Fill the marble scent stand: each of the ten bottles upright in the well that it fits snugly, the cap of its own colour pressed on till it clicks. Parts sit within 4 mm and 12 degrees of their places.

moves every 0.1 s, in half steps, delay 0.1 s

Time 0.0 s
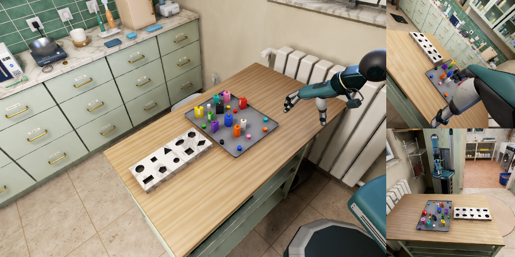C546 R581636387500600499422500563096t515488623i521606624m504606625e671555319

hold
R500496500
R500488500e500488500
R500478500e500476500
R500468500e498464502
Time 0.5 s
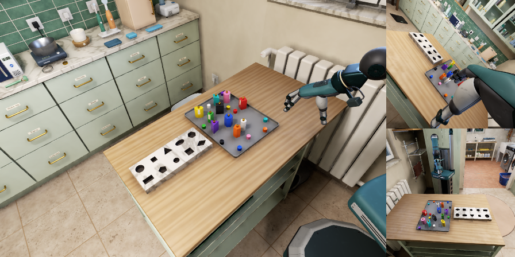C546 R581633387500600499422500563096t515488623i521606624m504606625e671552319

R500458500e500460500
R500446500e502458498
R500448500e502458498
R500452500e502458498
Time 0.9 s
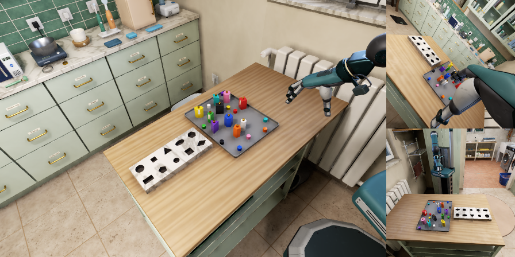C546 R581623387499600500423500563096t515488623i521606624m504606625e672544319

R500460500e500458500
R500460500e500458500
R500458500e500458500
R500458500e500458500
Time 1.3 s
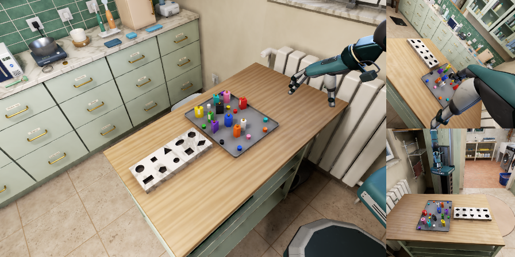C546 R581614387500600499423500563096t515488623i521606624m504606625e672535319

R500458500e500458500
R500460500e500458500
R500458500e500458500
R500460500e500458500
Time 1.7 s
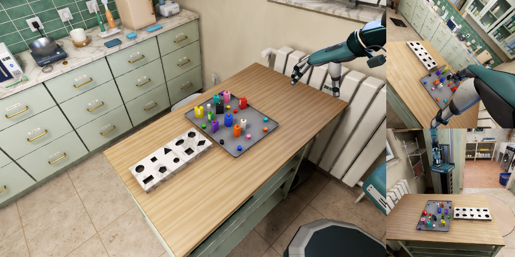C546 R581606387500600499422500563096t515488623i521606624m504606625e672526319

R500460500e500458500
R500460500e500458500
R500458500e500458500
R500458500e500458500
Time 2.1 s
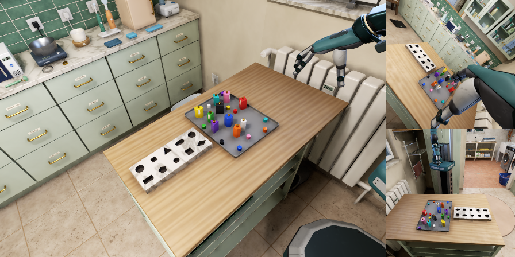C546 R581597387500600499422500563096t515488623i521606624m504606625e672518319

R500458500e500458500
R500458500e500458500
R500462500e500458500
R500468500e498458502
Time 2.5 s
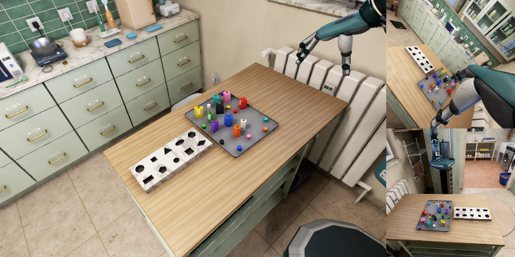C546 R581588387499600499422500563096t515488623i521606624m504606625e672509319

R500480500e498466502
hold
R500498500
hold
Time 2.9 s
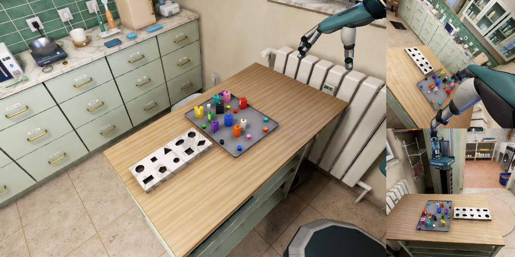C546 R581586387500600499422500563096t515488623i521606624m504606625e671505319

hold
hold
R501494506500502500500t500505501i500495501m500494500
R501492516498504498500t500512501i500488501m500488500
R499496538493510493500i500486501m500488500
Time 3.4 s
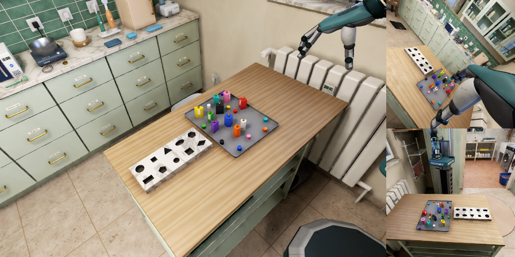C546 R581585388500600499423501564091t515493624i521599626m504600625e670504320

R498504561486516487500t500513500i500489500m500488500
R496514583478520479500t500512500i500489500m500488500
R498524593471524474500t500508500i500496500m500492500
R499542598467524471500t500511500i500494500m500497500
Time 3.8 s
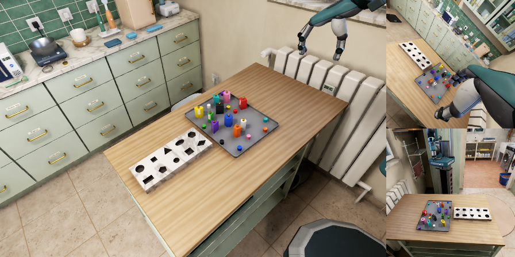C546 R580587400510599486432517571064t515507624i521586626m504587625e655503333

R501558596467524473500t500504500m500496500
R503580590468522475500t500511499i500493499m500495499
R502598582472518478500t502525496i500483498m500489499
R503612568479514484500t500498500i501500500m500499500
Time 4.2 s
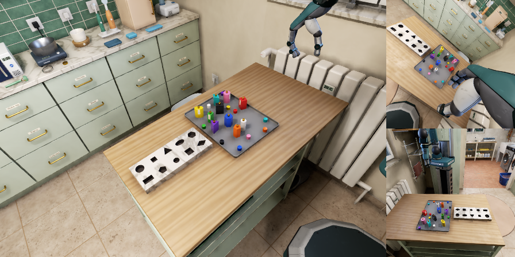C546 R581600418524589460451546574048t515517624i521580625m504581625e636511358

R501620555484512489500i500505501
R502622541489508492500
R500624533493506495500
R499626524
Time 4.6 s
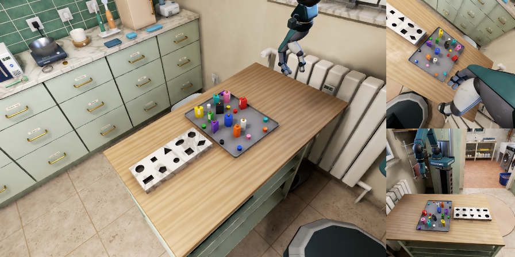C546 R581625428529581448461559570052t515513624i521581626m504581625e625525376

R501624516500504500500
R500614510
R501602506
R499586504
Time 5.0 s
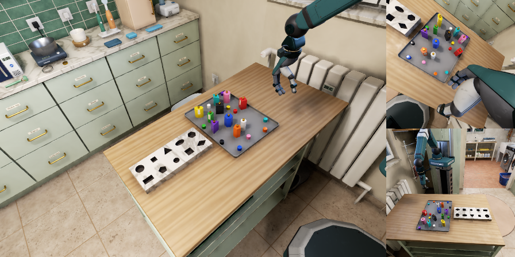C546 R581650432528579446464561570054t515512624i521581626m504581625e620537385

R500572502
R500560500
R500550500
R500530500
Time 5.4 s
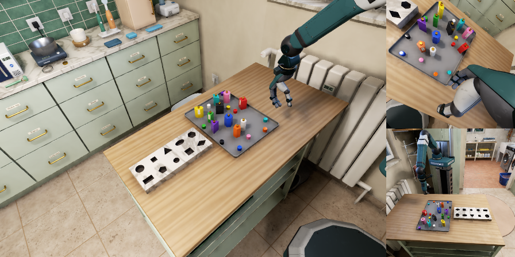C546 R581665432528580446463560571054t515512624i521581626m504581625e617544390

hold
hold
hold
B501500501
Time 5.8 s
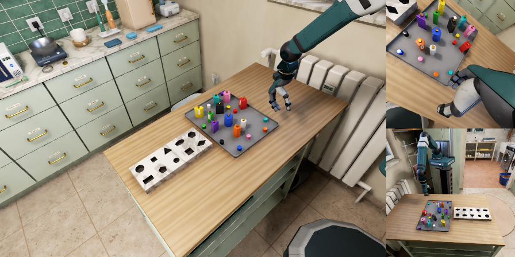C546 R581667432528580447463560571054t515512624i521581626m504581625e616545390

B510500511
B525501526
B539501541
R495504503 B544502544
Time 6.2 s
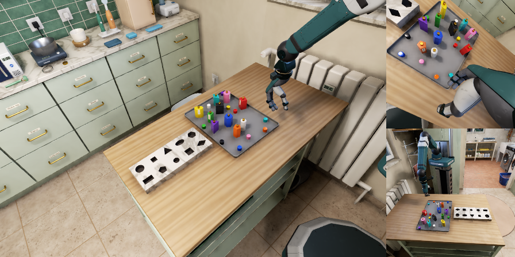C546 R573667433530580449459560569054t515512624i521581626m504581625e609545395

B539501538
B525500524
hold
R504498499 B502500502
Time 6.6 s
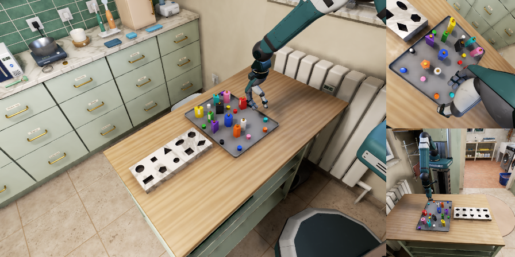C546 R558667438535580451453560565054t515512624i521581626m504581625e599545401

hold
B502500502
B504500504
B505500506
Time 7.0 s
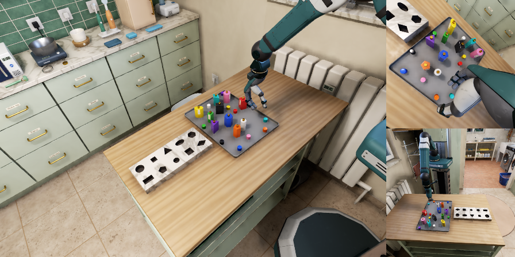C546 R558667438535580451453560565054t515512624i521581626m504581625e598545402

B506500506
B506500507
B507500508
B508500508
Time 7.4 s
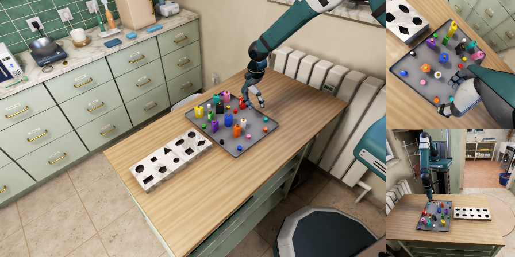C546 R555667438536580452452560564054t515512624i521581626m504581625e596545403

B509500509
B509500510
B510500510
B510500510
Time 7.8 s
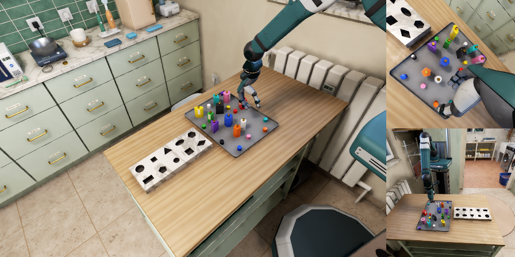C546 R550667439537580453450560562054t515512624i521581626m504581625e593545405

B511500511
B511500512
B511500512
B511500512
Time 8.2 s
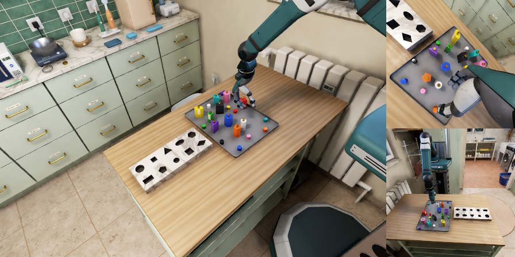C546 R545667440539580454448560561054t515512624i521581626m504581625e588545407

B511500512
B511500512
B511500511
B511500511
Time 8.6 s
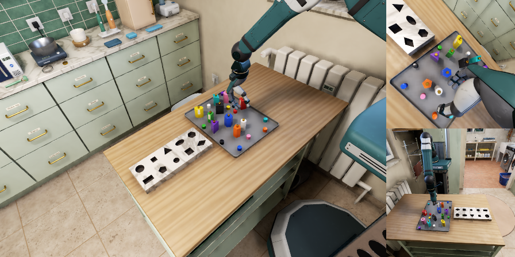C546 R540667440540580456446560559054t515512624i521581626m504581625e584545408

B511500511
B511500511
B510500510
B509500510
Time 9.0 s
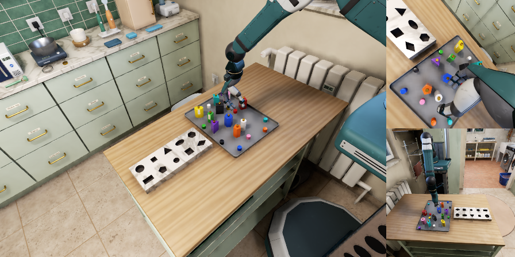C546 R534667440542580457444560557054t515512624i521581626m504581625e580545410

B508500509
B508500508
B507500507
B506500507
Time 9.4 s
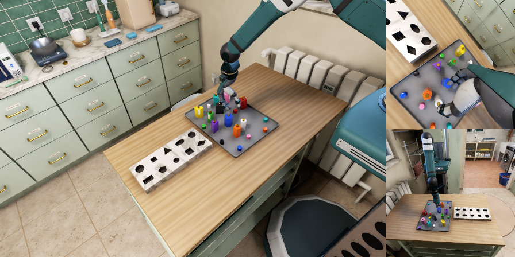C546 R530667440543580458443560556054t515512624i521581626m504581625e576545411

B505500506
B505500505
B504500504
B503500503
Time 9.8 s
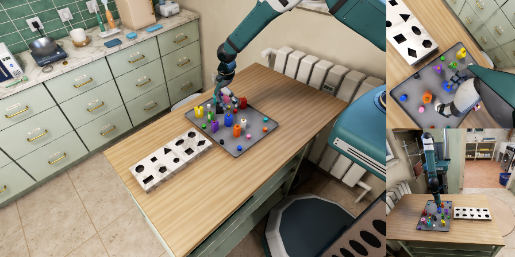C546 R528667440544580459442560555054t515512624i521581626m504581625e574545412

hold
hold
hold
hold
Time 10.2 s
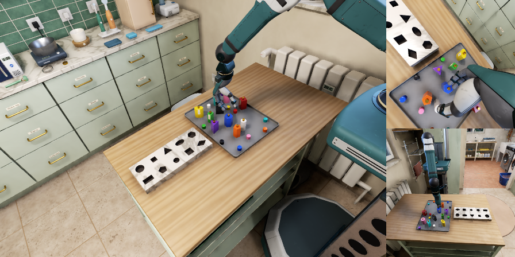C546 R527667440544580459442560555054t515512624i521581626m504581625e574545412

hold
hold
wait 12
B497500500
B486500500
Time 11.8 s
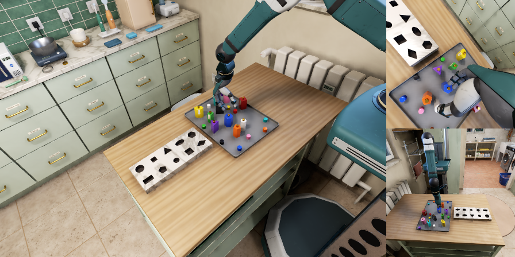C546 R527667440544580459442560555054t515512624i521581626m504581625e574545412

B470500500
B456500500
B447500499
B444500499
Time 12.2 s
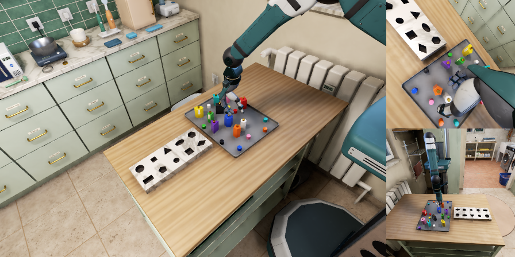C546 R537667427544580459442560555054t515512624i521581626m504581625e584545398

B448500499
B457500500
B471500500
B488500501
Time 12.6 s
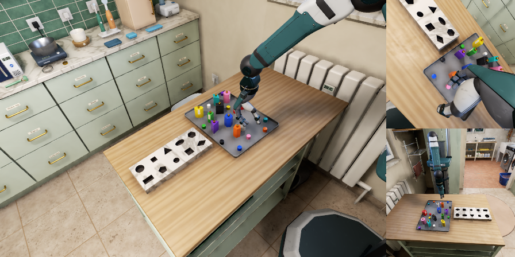C546 R547667411544580459442560555054t515512624i521581626m504581625e594545384

B498500506
B501500516
B500500528
B500500538
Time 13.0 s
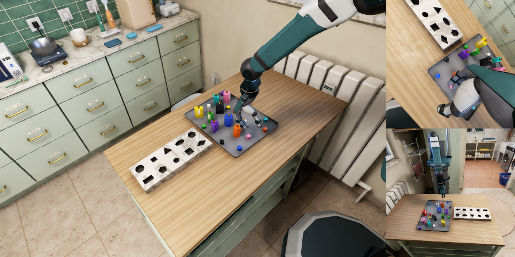C546 R543667405546580461439560552054t515512624i521581626m504581625e592545381

R498500498 B500500547
B501500556
B501500564
B500500571
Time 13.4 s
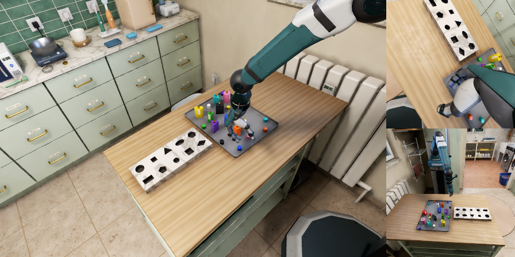C546 R533667387551580468432560542054t515512624i521581626m504581625e585545369

R500500498 B500500576
B500500580
B500500582
B500500583
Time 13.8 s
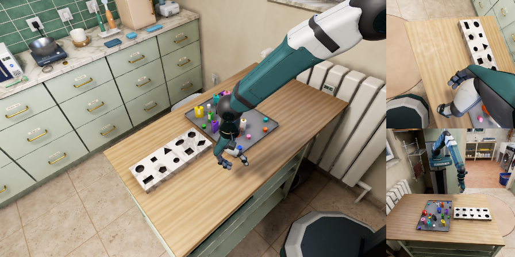C546 R523667356557580481424560526054t515512624i521581626m504581625e578545350

B500500583
B500500582
B500500578
B500500573
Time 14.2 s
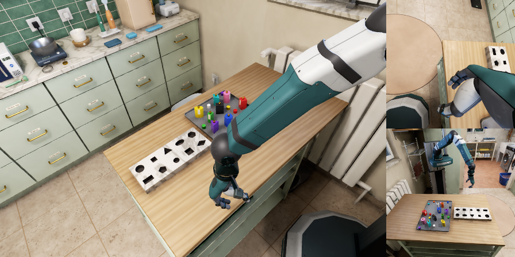C546 R520667323560580494420560507054t515512624i521581626m504581625e575545330

B500500567
B500500559
B500500551
B500500542
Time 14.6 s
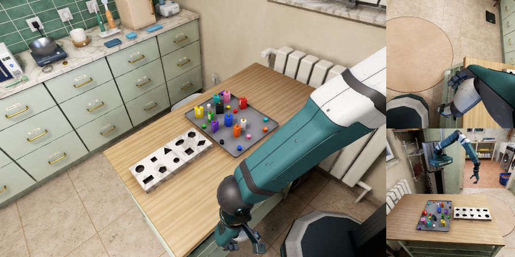C546 R524667297560580505420560493054t515512624i521581626m504581625e576545314

R500498502 B500500533
B500500522
R500500502 B500500511
R499500504 B505500502
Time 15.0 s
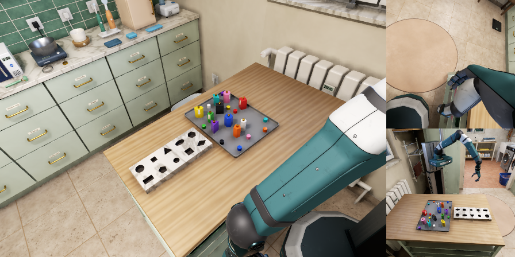C546 R526667288559580509421560488054t515512624i521581626m504581625e577545308

B517500499
B532500499
B545500500
R496504499 B555500500
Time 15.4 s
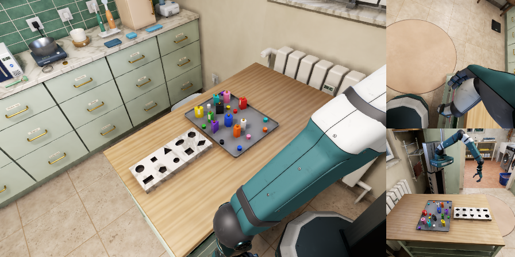C546 R515667289559580509421560488054t515512624i521581626m504581625e566545309

B561500500
B562500501
B558500501
B550500500
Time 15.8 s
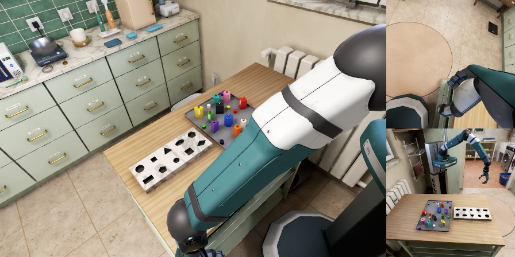C546 R491667288559580510421560488054t515512624i521581626m504581625e540548309

B540500496
B525500498
hold
hold
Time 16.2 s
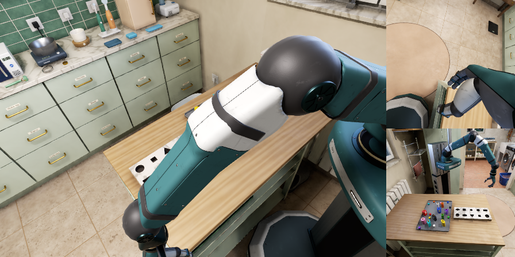C546 R477668293560580508422561487054t515512624i521581626m504581625e528549310

hold
hold
hold
hold
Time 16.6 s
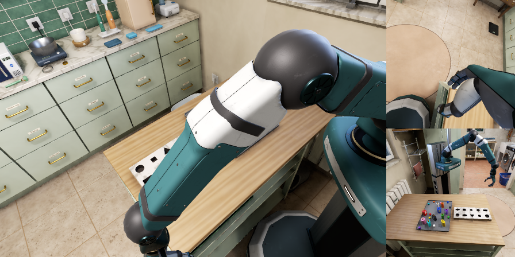C546 R480667289559580508421560487054t515512624i521581626m504581625e529547308

hold
hold
hold
hold
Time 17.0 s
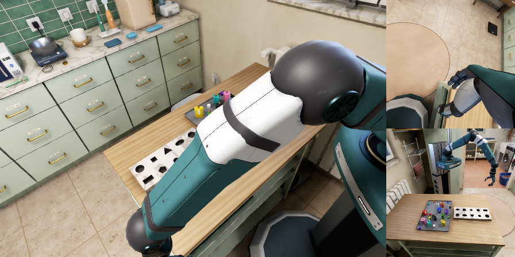C546 R480667290559580510421560488054t515512624i521581626m504581625e528549310

R495490507
R501470504500502500500
R507452518500506500500
R512446541502510500500
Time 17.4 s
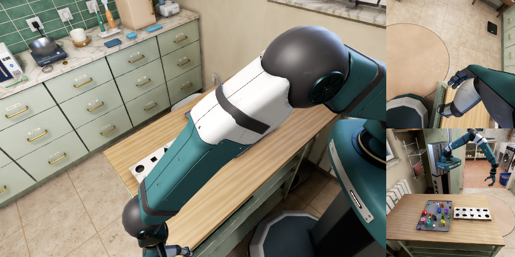C546 R479661295559580507421560489054t515512624i521581626m504581625e530544312

R516448573502514500500
R519454600502518500500
R521464620502520498500
R521474631502522498500
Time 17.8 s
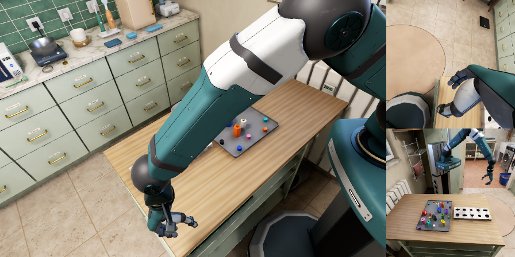C546 R485650317559580499420559500054t515512624i521581626m504581625e537532323

R518484634502522498500
R520490636502522498500
R520494638502522498500
R519496640502522498500
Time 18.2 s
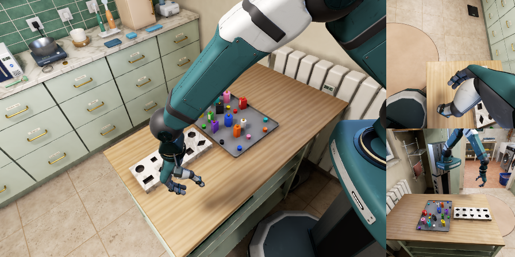C546 R489647341559581490420559512054t515512624i521581626m504581625e541528337

R520500638502522498500
R520502636502522498500
R522502635502520498500
R525502633502520498500
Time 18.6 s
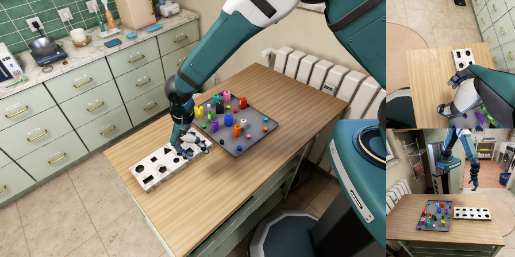C546 R494647370557580481424560524054t515512624i521581626m504581625e545527351

R525502629502520498500
R528500626504518499500
R531498622504518499500
R532494616506518499500
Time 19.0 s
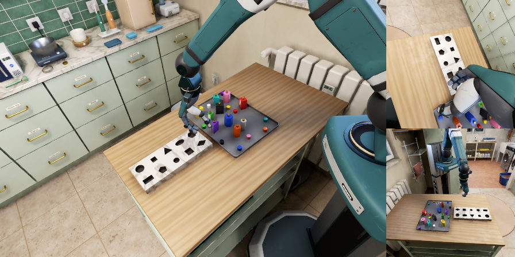C546 R499648399554580472428560534054t515512624i521581626m504581625e549529364

R530498618504518499500
R525504623505516497500
R520508616503514496500
R517506601503512496500
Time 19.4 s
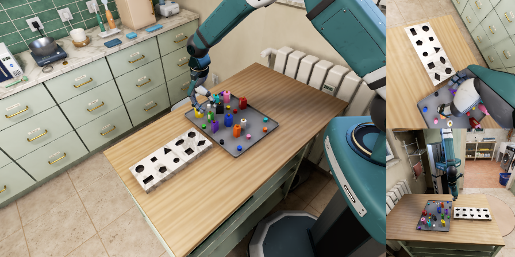C546 R505647424550580466432560543054t515512624i521581626m504581625e552535376

R513504578504510499500
R513502556504508499500
R509502536504506499500
R505506525503504496500
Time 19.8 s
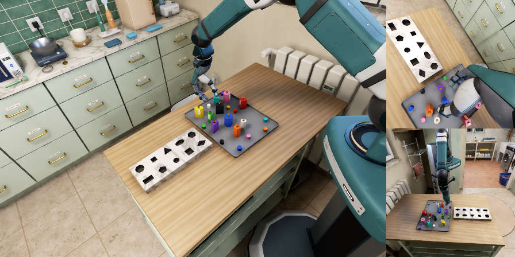C546 R507648437547580463435560547054t515512624i521581626m504581625e553540383

hold
R500502500
hold
hold
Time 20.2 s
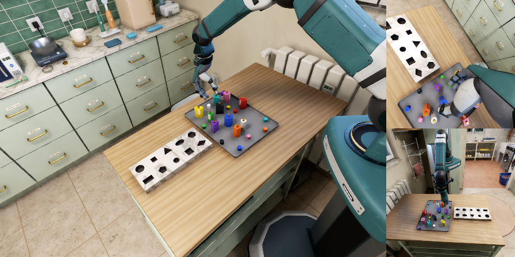C546 R507648439547580463436560547054t515512624i521581626m504581625e554541384

hold
hold
R499502494
R500502492
hold
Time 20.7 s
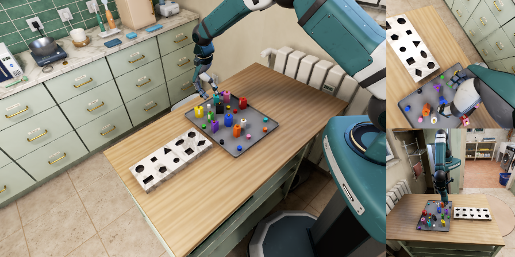C546 R507648439547580463436560547054t515512624i521581626m504581625e553541384

R499502494
hold
hold
R501504496
R501514496e495552527
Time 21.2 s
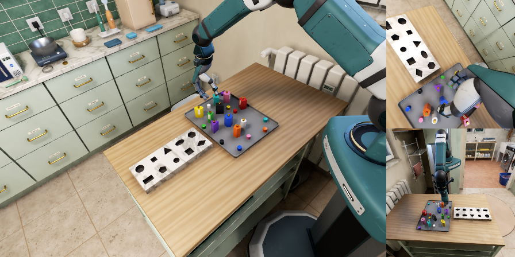C546 R507648439547580463436560547054t515512624i521581626m504581625e553541384

R501530496e497568528
R498544498e495582527
R498554498e494588529
R499554496e494586529
